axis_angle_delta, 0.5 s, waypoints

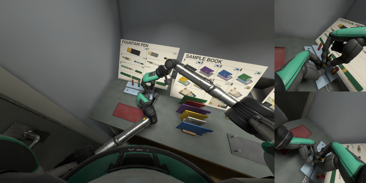R 482 -59 95, -1 0 -100, 13 99 0, 2, tips 15 38 124, 24 54 125, 6 57 126, -10 43 56, -22 41 51. L 480 -57 47, 77 -40 -50, -46 -89 1, 1, tips 15 -37 124, 24 -52 125, 7 -55 125, -10 -42 56, -22 -41 51. Base. Head 1 50. Camera 98 1 572, 60 1 -80, 2 -100 0

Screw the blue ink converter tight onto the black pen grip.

right position: 0.1 0.0 -0.2; rotation: 0.00 0.00 1.00 31.3; gripper: 0.0; thumb: 0.1 0.8 -0.3; index: -0.1 -0.4 -0.2; middle: 0.0 -0.6 -0.3; ring: 0.0 0.0 0.0; little: 0.0 0.0 0.0
left position: 0.0 0.0 0.0; gripper: 0.1; thumb: 0.2 -1.4 -0.5; index: -0.2 0.6 -0.2; middle: -0.1 0.6 -0.3; ring: -0.1 0.0 0.1; little: 0.0 0.0 0.0
base: 0.0 0.0 -0.1
head: -0.1 0.0
